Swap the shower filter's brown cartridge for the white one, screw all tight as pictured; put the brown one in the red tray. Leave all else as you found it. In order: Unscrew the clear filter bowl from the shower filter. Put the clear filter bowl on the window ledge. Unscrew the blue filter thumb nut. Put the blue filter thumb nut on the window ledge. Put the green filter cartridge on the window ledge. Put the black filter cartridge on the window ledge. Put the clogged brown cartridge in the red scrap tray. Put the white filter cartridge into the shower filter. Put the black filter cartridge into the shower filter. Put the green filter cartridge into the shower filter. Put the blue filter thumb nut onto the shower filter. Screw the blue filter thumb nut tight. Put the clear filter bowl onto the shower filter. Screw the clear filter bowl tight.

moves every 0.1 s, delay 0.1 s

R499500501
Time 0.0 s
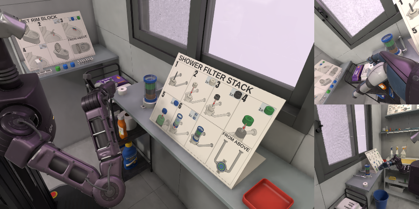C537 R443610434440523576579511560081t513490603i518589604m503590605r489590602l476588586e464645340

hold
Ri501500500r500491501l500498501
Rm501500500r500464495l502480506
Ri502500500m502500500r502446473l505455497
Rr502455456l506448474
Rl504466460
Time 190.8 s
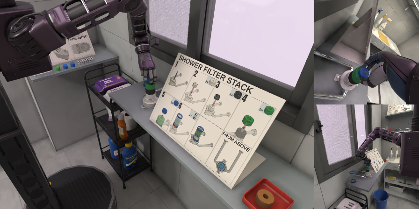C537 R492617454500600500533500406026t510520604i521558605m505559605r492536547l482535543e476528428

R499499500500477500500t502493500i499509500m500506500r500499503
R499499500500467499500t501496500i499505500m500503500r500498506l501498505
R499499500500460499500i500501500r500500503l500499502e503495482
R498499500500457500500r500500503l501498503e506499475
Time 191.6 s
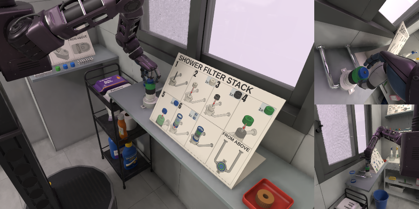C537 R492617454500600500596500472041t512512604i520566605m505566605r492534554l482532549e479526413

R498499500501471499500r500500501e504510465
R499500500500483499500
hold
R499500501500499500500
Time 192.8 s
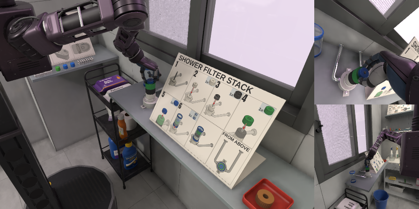C537 R492617454500600500599500513027t513519604i520558605m505559605r492534555l482532550e481533398

Rt500502499i500498499m500498499
R498499500500501500500t500509498i499496499m500495498r500500499l500501499e501507495
Rt501513497i499494498m500493497r500500497l501500498
R498499500500503500500
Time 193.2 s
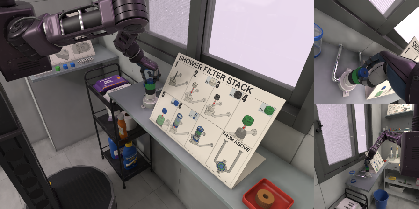C537 R492617454500600500599500512025t513520604i520557605m505558605r492534555l482533550e482535397

R499499500500513500500i499493498l501501498e500496513
R499500500500526500500m500493498r500500498l501500498
R498500500500538500500r500500498e497489540
R498500500500546500500t504512497m500492498r500500498l500500498e491479551
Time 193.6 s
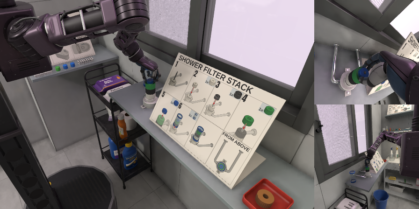C537 R492617454500600501600500493023t511521604i520556605m505557605r492534552l483533547e482535402

R498499500499550500500t507514496i498493498m499491497r500500498l500500498e487479552
R498498500499549500500t510516496i498491498m499490497r500500498e486485545
R499499501500543500500t511516496r499500498l500501498e489493533
R499499502500535500500t513516496i498489497m500493497r499501498e493498521
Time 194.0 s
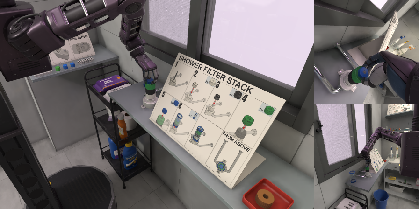C537 R492617454500600500573500432021t506523603i521557605m505555605r492534550l483533545e478527421

R501499503500520500500t514515496m500495498
R501499503500507500500
Rt516515495i497488496r500501499l500501499
hold
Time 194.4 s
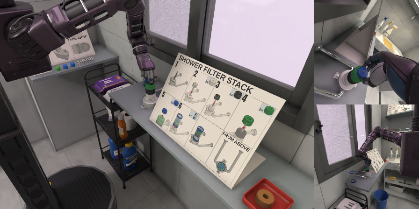C537 R491617454500600500547500412019t506524603i521556605m505554604r491535548l482534543e476527427

R501499503t512511497i497491497m500496498
Rt503504500i499497500m500499500l500499500
Rt499499500i500501500m500501500r500499501l500499501
R501499502500501500500t499497500i501503500m500503500
Rt500495500i500505500m500504500
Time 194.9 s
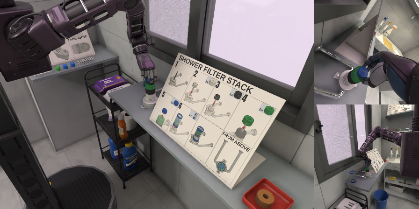C537 R491617454500600500547500412021t506522603i521558606m505555605r491535547l482534543e476527427

Rt504483500i500516499m500517499r500500503l500500502
R500498501501500500500t505473501i499525500m500531499r500499503l500499503
R499491500t505474500i499525499m500531499
R498483502500499500500t504483499m500518500r500499505l501499504
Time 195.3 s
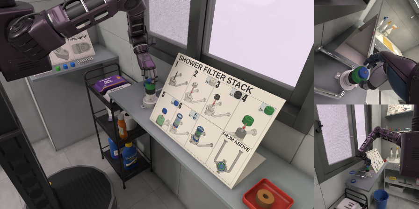C537 R492617455500600500546500411052t508508604i521573606m505572605r492534550l481534545e476527427

R497477516500494500500r500500504e490484508
R496477532500487500500i499501500m500499501l501500503
R494481547500479499500
R494487554500474499500r500500501
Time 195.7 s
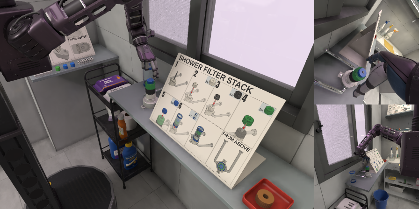C537 R491608461500600501554501416081t512491604i520588605m505590605r492534555l482533549e472522430

R494492558500472500500
R494496557500472500500e486506530
R494501554500474500500e487509528
R494505547501479499500e489512525
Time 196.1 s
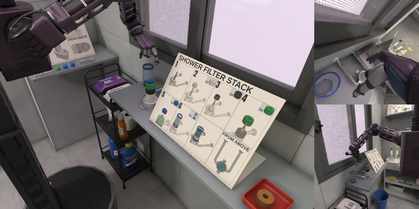C537 R489605484500600500582500442081t512491604i520588605m505589605r492534555l482533550e467523442

R495509534501486499500
R497511520501492500500
R498510509
R499507502
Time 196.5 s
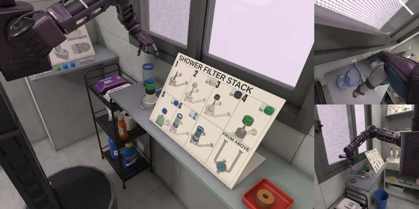C537 R488608499500600500592500462081t512491603i520588605m505588605r492534555l482533550e463528450

R499504499
hold
R499500500
hold
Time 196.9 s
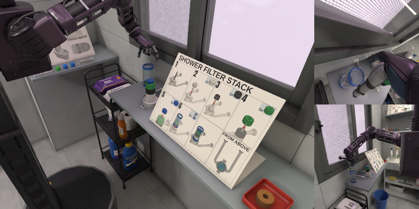C537 R488610500500600500593501462081t512491604i520588605m505588605r492534555l482533550e464530451

R499501500t500508501i500494501m500496500
R498510499
R498519498t500507501i500494501m500496500
R499522499t500505500i500496500m500496500
R499521500t500504500i500496500m500495500
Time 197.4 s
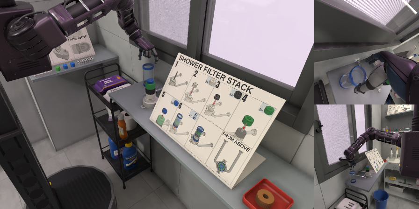C537 R488615499500600500593501462073t513498605i520582606m505585605r492534555l482533550e464533452

R499517500t500504500
R499513500t500504500i500497500m500495500
R498507500500499499500t500505500i500497500m500495500e503508499
Ri500497500m500495500e504506497
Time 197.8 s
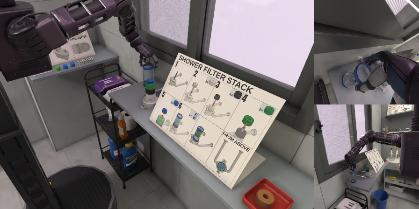C537 R488622499499600500593501462064t512503605i520578606m505580605r492534555l482533550e465538453

R499500499500499500500t500504500i500497500m500495500
Rt500504500i500497500m500495500
R499499500t500504500i500497500m500495500
R499499500500499500500t500499500i500497500m501500500
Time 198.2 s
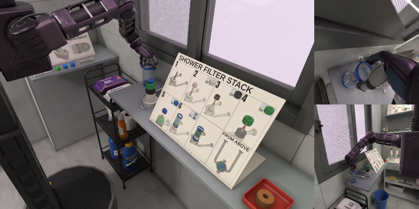C537 R488623499500600500593500464055t513507605i520574606m505573606r492534555l482533550e466540452

Rt500501500i500501500m501500500
Rt500508500i500498500m500496499r500500499
R498499500t501516499i500495500m500493499r500500497l500500498
Rt501519498i500492500m499490499
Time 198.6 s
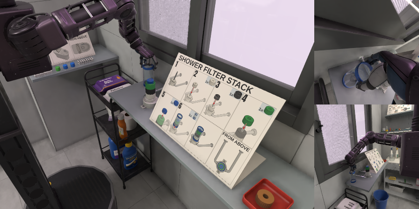C537 R488623499500600500593500464053t513507605i520574606m505573605r492534555l482533550e466540452

Ri499492500m500490499l501500498
Rt501518497i499490499m500489498r500500498l501500498
Rr500500498
Rr500500498l500500498
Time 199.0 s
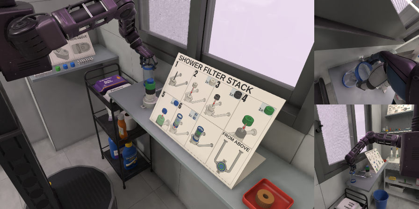C537 R488623499500600500593500464051t513508605i520573605m505572605r492534552l483533547e466540452

Rt501519498r500500498l500500498
R499499499
Ri500492500r500500498l500501498
hold
hold
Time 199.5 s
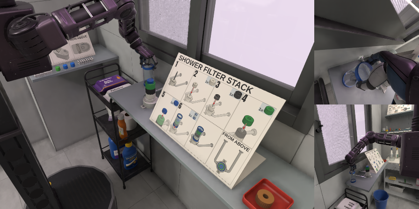C537 R488623499500600500593500464051t513508605i520572605m505572605r492533549l482533544e466539452

R498493500i499492500r500501499l500501499
R498485499500498500500
R499473492500491500500
R501461483500482500500
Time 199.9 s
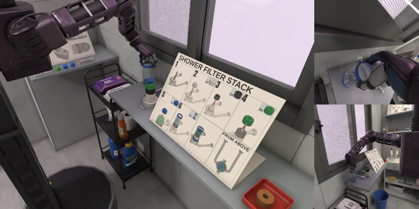C537 R488619499500600500594500467051t513508605i520572605m505572605r492534548l482535543e466537451

R502455472500472500500r500501499e511455452
R502455464500464500500e515461433
R502458460500459500500e523482414
R502461459500458500500e525506402
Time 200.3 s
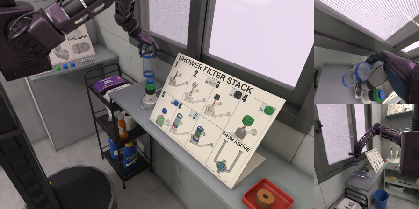C537 R489601486500600500599500510051t513508605i520572605m505572605r492535547l482535543e471521431

R503464457500459500500e517520400
R503468456500460500500e505528405
R503473456500463500500e494527417
R503481459500469500500
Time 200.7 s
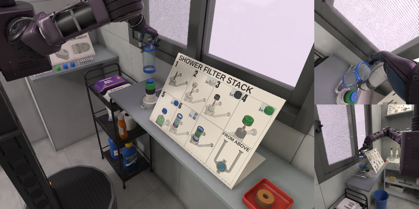C537 R491586468500600501576499564051t513508605i520572605m505572605r492535547l482535543e478527390

R502495466499476500500
R501509474499483501500
R501514486499490501500
R500512495500495500500
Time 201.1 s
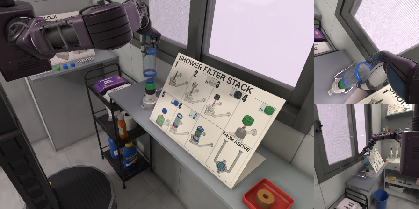C537 R492586455500600501552499585051t513508605i520572605m505572605r492535547l482535543e474536368

R499507500
hold
hold
hold
R499501500
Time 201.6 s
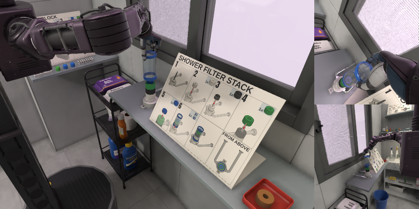C537 R492588454500600501550499587051t513508605i520572605m505572605r492535547l482535543e473539367

R499504499
R499509499
R499514500
R499519501e503513502
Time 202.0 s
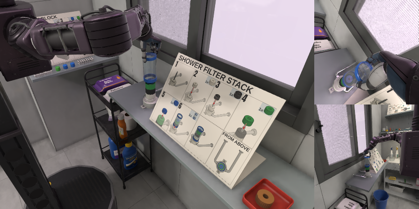C537 R492591453500600501550499587051t513508605i520572605m505572605r492535547l482535543e473540366

R499524501e503515500
R499531501e504516503
R499535501e504513504
R499533501500500500500
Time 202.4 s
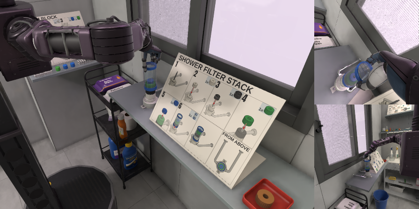C537 R492603454500600501550500587051t513508605i520572605m505572605r492535547l482535543e475545367

R498528500
R498520500
R499514500
R499507501
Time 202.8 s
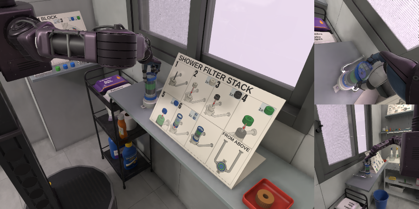C537 R492614454500600501550500587051t513508605i520572605m505572605r492535547l482535543e476549369

hold
hold
R499500500500514500500
R499500500500530500500
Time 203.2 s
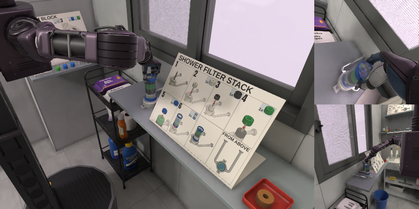C537 R492615454500600500552500586051t513509605i520573605m505573605r492535547l482535543e477550369

R498500500500543500500e510499522
R499500501500552500500
R498501501500555500500e515488550
R497501502499555501500e510462567
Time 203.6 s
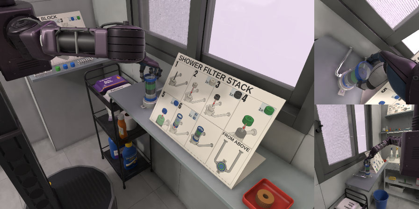C537 R492615454499600501593500537051t513509605i520573605m505573605r492535547l482535543e481550378

R499500501499555500500e501447576
R500499500498556499500e492452574
R500499499498557499500e487466565
R500499499499555500500e486480552
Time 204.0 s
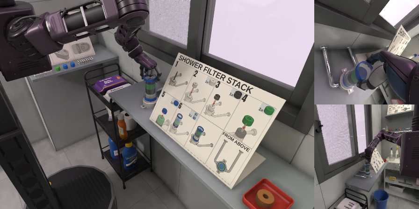C537 R492615454500600501591501459051t512509605i520573605m505573605r492535547l482535543e482533407

R499499499500548500500e489490538
R499499500500538500500e492495527
R499499500499522500500
hold
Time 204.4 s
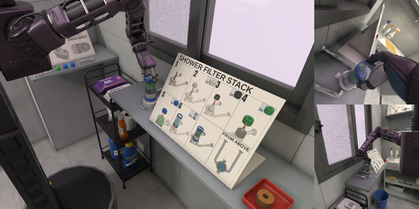C537 R492615454500600501550501413051t512508605i520572605m505572605r492535547l482535543e477527424

hold
Rt503519497m499490499r499501500
Rt502514499i499494500m499493500
Rt500505500i500498500m500498500r500501500e498498503
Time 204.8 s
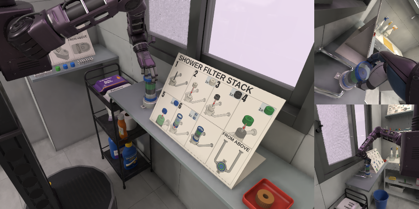C537 R492615454500600500547501412051t513508605i520572605m505572605r492536547l482535543e477527425

Rt499499500i500501500m501501500r501499500
R499500499t499497500i500503500m501504499e497496503
R499500500500497500500t499496500i500505500m500505500
R499499500500485500500t500493500i500506500m500506500r500498502l500500502
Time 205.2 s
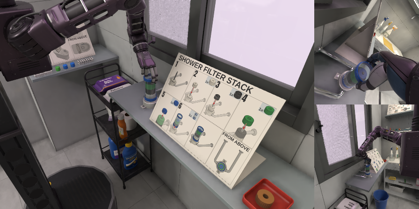C537 R492615454500600500547500412057t513505605i520574606m505574605r492535547l482535543e476526426

R499499500500472499500i500504500r499499505l500499503
R498499500500461499500t500497500i500501500m500502500l500500504e503495481
R498499500500454500500r500500503l500499503e507499470
R499499500500450500500r500500502l500500502e509504460
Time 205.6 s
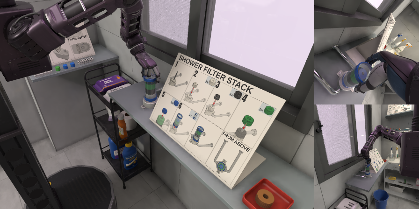C537 R492615454500600500581500441067t513499605i520579606m505579605r492534552l482534546e476524422

R499499500500449500500r500500502e509509452
R498499501501449500500l500500501e508516444
R498500501501448500500r500500502l500500501e507527433
R498500500501448500500l500500501e502537428
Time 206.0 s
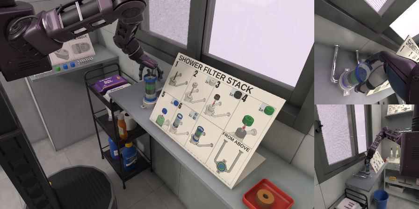C537 R492615454499600500599501512066t513500605i520578606m505579605r492534554l482534548e480527403

R499499499501450499500e495540433
R500499499501452499500r500500501l501499502e490535445
R500500500500454500500e490528460
R500500500500458500500
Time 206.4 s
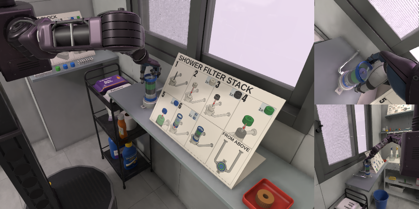C537 R491615454500600500567500575066t513500605i520578606m505579605r492534555l482533550e479542377

R500499500501462500500
R501499501501466500500e498501496
R501499501500467500500e500511497
R500500501500465500500e502519499
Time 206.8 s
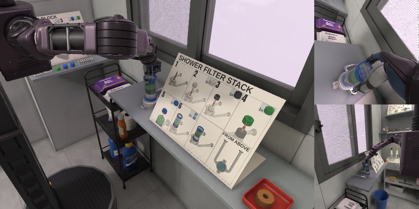C537 R492615454500600499519500598066t512500605i520578606m505579605r492533556l482533550e477544371

R499499501501464500500e504521504
R499499501500459500500
R498499501500453500500
R498499502501454500500
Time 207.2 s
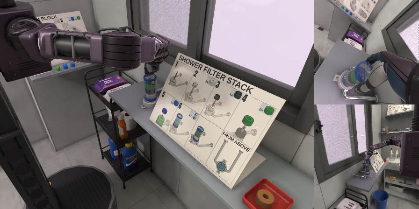C537 R492614454501600500464501593066t512500605i520578606m505579605r492533556l482533550e479552373

R498500501501462500500
R499500500500476500500
hold
hold
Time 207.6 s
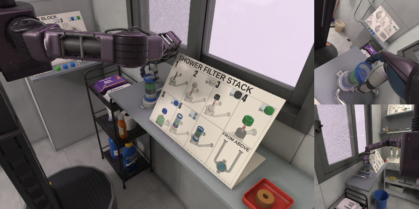C537 R492615454500600501426499567066t512500605i520578606m505579605r492534556l482533550e482555383

R498499500
Rt500502500i500497500m500496500
Rt500504500i500496500m500495500
Ri500496500m500495500
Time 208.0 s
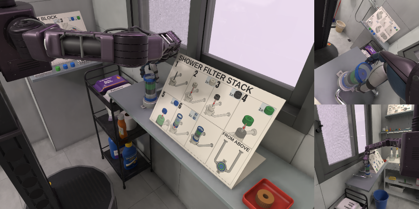C537 R492614454500600501426500567064t513500605i520577606m505577605r492533556l482533550e482555383

Rt500504500i500496500m500495500
Rt500504500i500496500m500495500
R499500501500501500500t500504500i500496500m500495500
Rt500504500i500496500m500501500
Rt500502500i500499500m500499500
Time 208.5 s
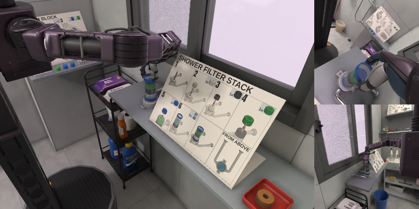C537 R492614454500600500426500568054t513505605i520572606m505572605r492534556l482533550e482555383

R499500500500502500500t500510500i499496500m500495499r500500498l500500498
R499500500500512500500t501516499i499493500m500491499
R499500500500524500500t501518498i499491499m500490498r500500497
R499500500500537500500t502519498i499490499m500489498l501500498
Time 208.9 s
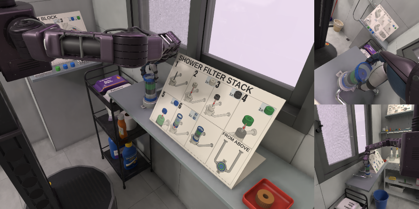C537 R492615454500600500431500573052t512506605i520571606m505571605r492533554l482533549e482555382

R499500500500546500500r500500498
R499500500500547500500r500500498l501500498e489488476
R499500500500543500500r500500498l500500498
R498500500500539500500e494497488
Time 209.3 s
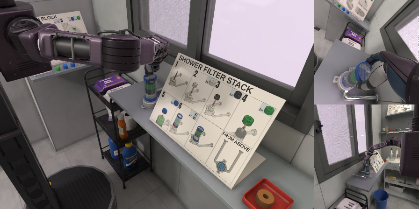C537 R492615454500600500485500599051t512507605i520571605m506571605r492533552l483533547e478552372

R498500500500540500500r500500498l500500498
R499500500500541500500
R499500500500544500500
R499500500500549500500r500501498l500501499
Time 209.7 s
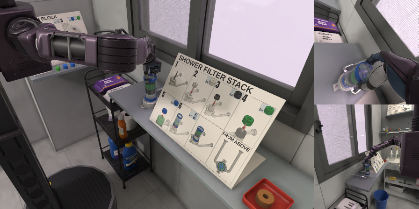C537 R492615454499600500541500591051t512507605i520571605m506571605r492533550l482533545e476552369

R499500500500551499500
R498500500499551499500
R498500501499548500500e514483548
R497500501499543500500e510455556
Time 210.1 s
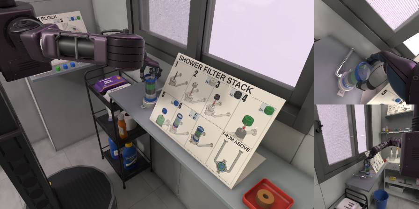C537 R492615454499600501591500542051t513507605i520571605m506571605r492534548l482534544e481554378

R498499500499541500500t503518498m499489498r499501499l500501499e502444562
R499499499498545500500e495449564
R499499499498549500500e490462562
R499499499498552500500e488474556
